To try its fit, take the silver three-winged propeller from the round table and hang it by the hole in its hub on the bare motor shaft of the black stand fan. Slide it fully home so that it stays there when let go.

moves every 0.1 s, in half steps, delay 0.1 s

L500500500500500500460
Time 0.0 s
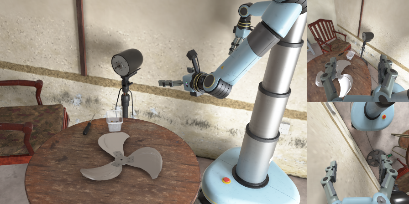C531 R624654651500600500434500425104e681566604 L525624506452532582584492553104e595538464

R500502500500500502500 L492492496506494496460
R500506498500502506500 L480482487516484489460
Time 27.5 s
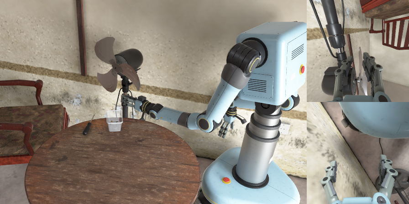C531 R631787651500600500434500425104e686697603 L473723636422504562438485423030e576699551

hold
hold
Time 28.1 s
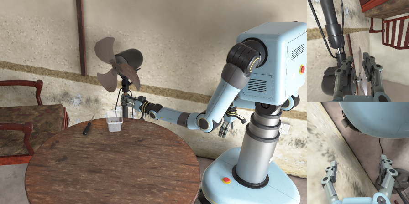C531 R631787651500600500434500425104e686697603 L471722636422503563438484423030e574698551

L455470519506502508500
L461470523506502508500
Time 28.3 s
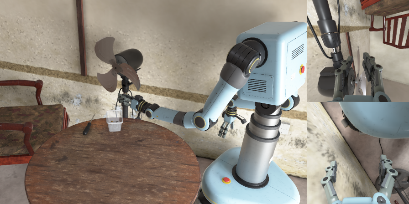C531 R631787651500600500434500425104e686697603 L466720637423500564437485424030e570697553

L467468525508502508500
L475472523506500506500
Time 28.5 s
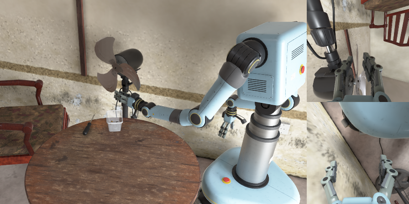C531 R631787651500600500434500425104e686697603 L461716640424495564437484424030e563693557

L483476517504500506500
L492482512504500504500
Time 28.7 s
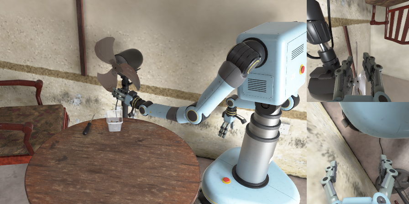C531 R631787651501600500434500425104e686697603 L458714643424492564437484424030e561692559

L496488506
L498490504
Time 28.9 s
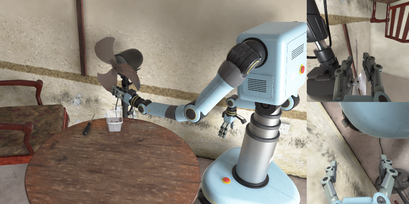C531 R631787651501600500434500425104e686697603 L458712644424490564438484424030e560691560

hold
hold
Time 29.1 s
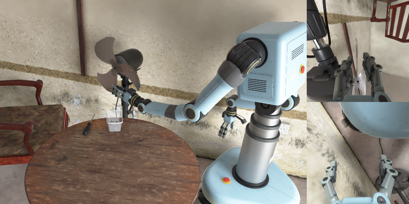C531 R631787651500600500434500425104e686697603 L458711644424490564438484423030e560691560

L500500500500500502470
hold
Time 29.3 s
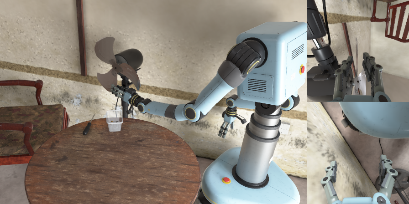C531 R631787651500600500434500425104e686697603 L457711644424490564438484423030e560691560

hold
hold
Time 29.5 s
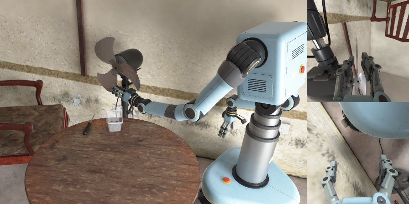C531 R631787651500600500434500425104e686697603 L457711644424489564438484423016e560691560

hold
hold
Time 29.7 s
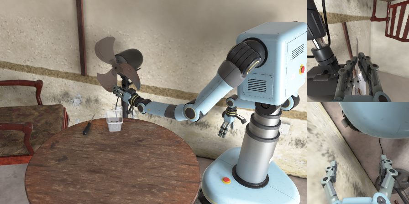C531 R631787651500600500434500425104e686697603 L457711644424489564438484423003e560691560

L502500500
hold
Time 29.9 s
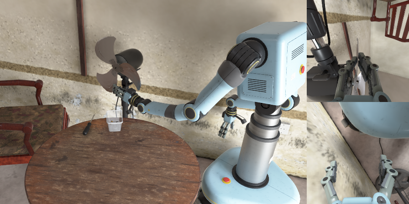C531 R631787651500600500434500425104e686697603 L457711644424489564438485423002e560691560

hold
L504498498496502498500
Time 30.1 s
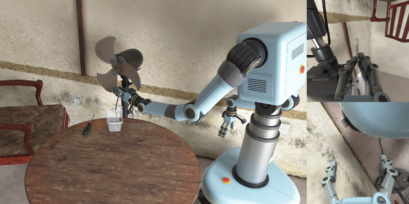C531 R631787651500600500434500425104e686697603 L457711644424489564438485423002e560691560

L508498498494502496500
L508498500
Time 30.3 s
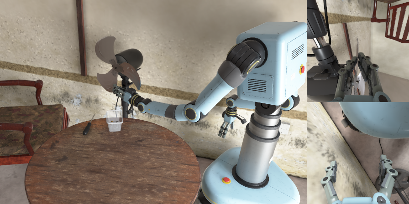C531 R631787651500600500434500425104e686697603 L458711644424491565437485424002e560692560

L506498506498500502500
L506498508496500504500
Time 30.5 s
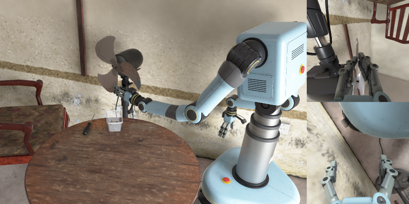C531 R631787651501600500434500425104e686697603 L458711644424493565437485424002e562692559

L508498510494500506500
L510498510494500508500
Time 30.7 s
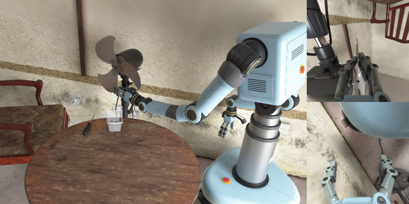C531 R631787651501600500434500425104e686697603 L458711644424493564438483424003e562692559

L510498514494502508500
L509498514
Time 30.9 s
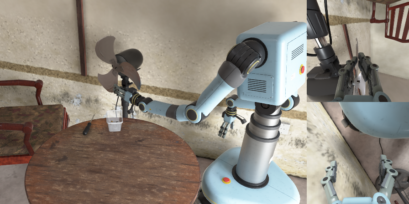C531 R631787651501600500434500425104e686697603 L459711644423492564438483423003e562692559

hold
L508496510492502506500
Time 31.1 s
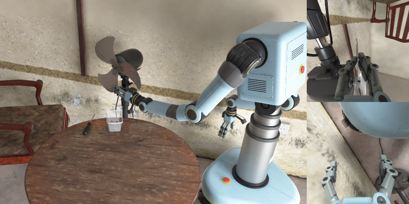C531 R631787651501600500434500425104e686697604 L459711645424492564438483424003e562692560

hold
hold
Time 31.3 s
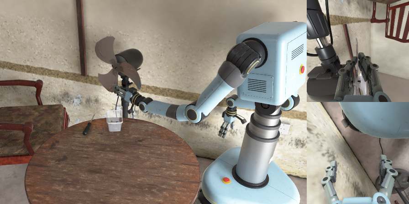C531 R631787651501600500434500425104e686697603 L459711645424492564438483424003e562692560

hold
L502496504498502502500
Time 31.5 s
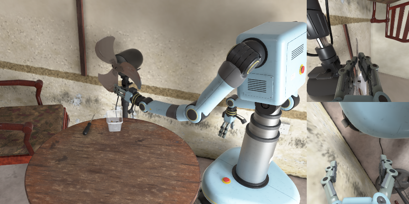C531 R631787651501600500434500425104e686697604 L459711645424492564438482424003e562692560

L500496500500502500500
L498496498502502500500
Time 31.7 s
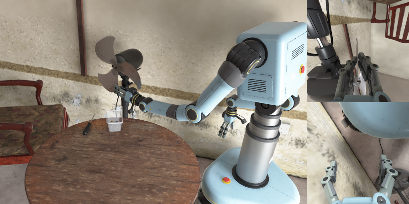C531 R631787651501600500434500425104e686697603 L459711645424492564437484424003e562692560

R500500500 L498496498502502498500
L498496498502500500500
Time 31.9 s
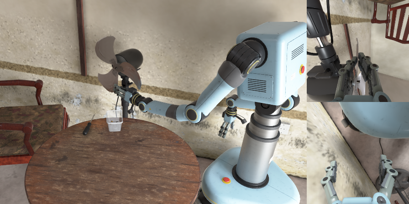C531 R632787651501600500434500425104e686697603 L459711645424492565437486424002e562692559

L498498496
hold
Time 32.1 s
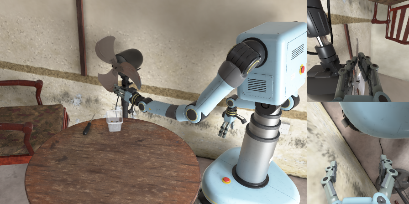C531 R632787651501600500434500425104e686697603 L459711644424492565437486424002e562692559

hold
L500498498
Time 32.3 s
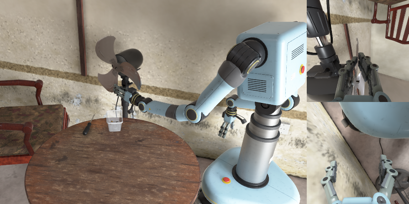C531 R631787651500600500434500425104e686697603 L458711644424492565437486424002e562692559

L500498500
hold
L502498502500500500524
hold
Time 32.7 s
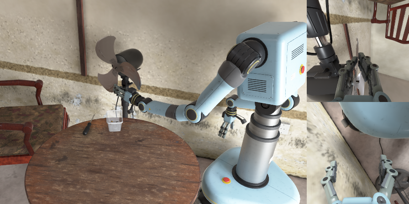C531 R631787651500600500434500425104e686697603 L458711644424492565437485424002e561692559

L502498500
R500500500 L502498500502500500500
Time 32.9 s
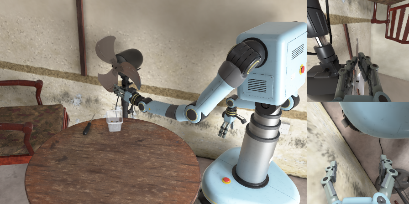C531 R631787651500600500434500425104e686697604 L458711644424493565437485424002e562692559

hold
hold
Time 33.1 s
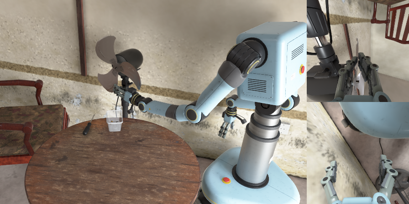C531 R631787651501600500434500425104e686697604 L458711644424492565437485424006e562692559

hold
L500500500
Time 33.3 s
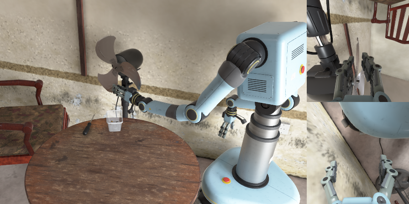C531 R631787651500600500434500425104e686697604 L459711644424492565437486424030e562692559

R500498500
hold
hold
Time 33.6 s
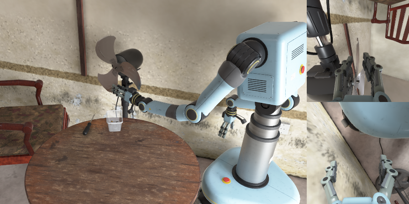C531 R631787651500600500434500425104e686697604 L459711644424492565437486424030e562692559

L502504496
L506512492498500498500
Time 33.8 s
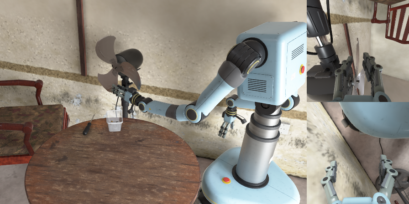C531 R631787651500600500434500425104e686697604 L459711644424492565437486424030e562692559

L512520486496500496500
L519520481496500496500
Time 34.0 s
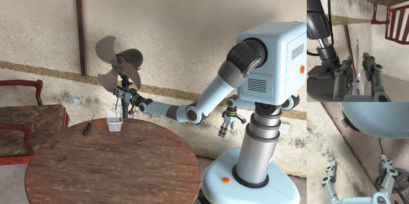C531 R631787651500600500434500425104e686697604 L460713643424493565437486424030e562693559

L527524477496498494500
L533528475494498494500
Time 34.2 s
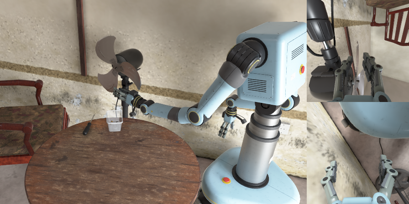C531 R631787651501600500434500425104e686697604 L463716640423497564437486424030e566695555

L539528477494498494500
L539524479496500494500
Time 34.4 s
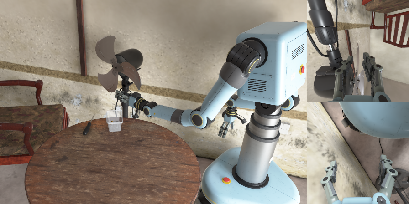C531 R631787651500600500434500425104e686697604 L465718638423499564437486424030e568696554

L537520485496500496500
L530514489496500496500
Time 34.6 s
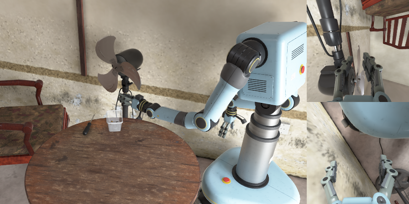C531 R631787651500600500434500425104e686697604 L470721636423502564436486424030e572698551

L522510493
L514506496
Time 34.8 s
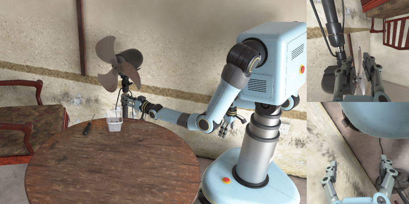C531 R631787651500600500434500425104e686697604 L473722635423504564436486424030e575699550

hold
hold
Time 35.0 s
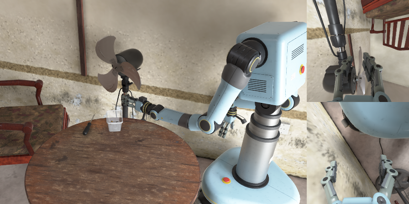C531 R631787651501600500434500425104e686697604 L474723635423504564436486424030e577699549

hold
hold
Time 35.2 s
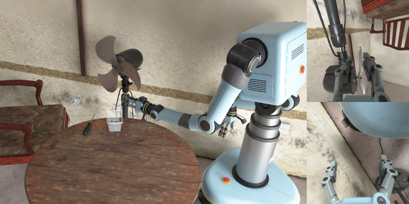C531 R631787651500600500434500425104e686697604 L474723635423504564436486424030e577699549

hold
hold
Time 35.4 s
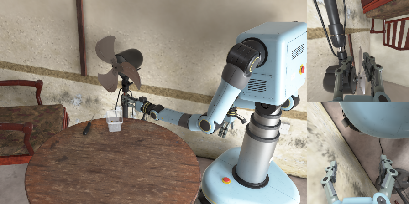C531 R631787651500600500434500425104e686697604 L474723635423504564436486424030e577699549

hold
hold
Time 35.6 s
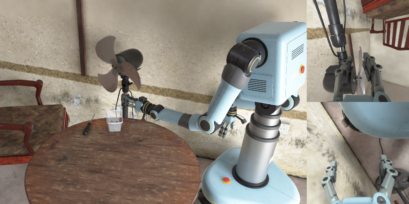C531 R631787651500600500434500425104e686697604 L474723635423504564436486424030e577699549

hold
hold
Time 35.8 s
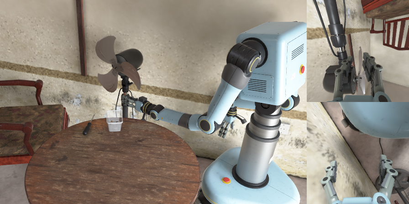C531 R631787651500600500434500425104e686697604 L474723635423504564436486424030e577699549

done
